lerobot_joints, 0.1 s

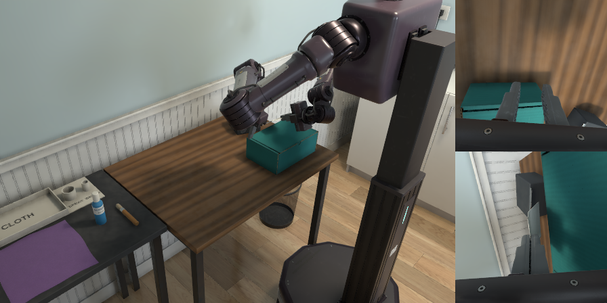R joints 60 11 -122 104 -36 -102 70, 390 -4 938, 89 -6 -45, -45 6 -89, 0. L joints 33 51 -56 115 -79 -46 46, 406 196 940, 25 0 -97, 97 1 25, 28. Torso joints 871. Base. Camera -494 1147 1720, 61 -57 -55, -68 -73 0
{"right_j1.pos": 59.9, "right_j2.pos": 11.0, "right_j3.pos": -122.0, "right_j4.pos": 104.3, "right_j5.pos": -35.6, "right_j6.pos": -102.1, "right_j7.pos": 70.4, "right_grip.pos": 0, "left_j1.pos": 33.4, "left_j2.pos": 51.5, "left_j3.pos": -55.5, "left_j4.pos": 115.2, "left_j5.pos": -78.9, "left_j6.pos": -45.7, "left_j7.pos": 46.3, "left_grip.pos": 25, "t1.pos": 871.4, "forward.pos": 0.0, "left.pos": 0.0, "turn_left.pos": 0.0}

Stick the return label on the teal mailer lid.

{"right_j1.pos": 58.5, "right_j2.pos": 5.8, "right_j3.pos": -129.7, "right_j4.pos": 103.3, "right_j5.pos": -36.8, "right_j6.pos": -110.2, "right_j7.pos": 75.9, "right_grip.pos": 0, "left_j1.pos": 33.5, "left_j2.pos": 51.4, "left_j3.pos": -55.5, "left_j4.pos": 115.1, "left_j5.pos": -79.0, "left_j6.pos": -45.7, "left_j7.pos": 46.4, "left_grip.pos": 25, "t1.pos": 871.0, "forward.pos": -0.2, "left.pos": 0.0, "turn_left.pos": 0.0}
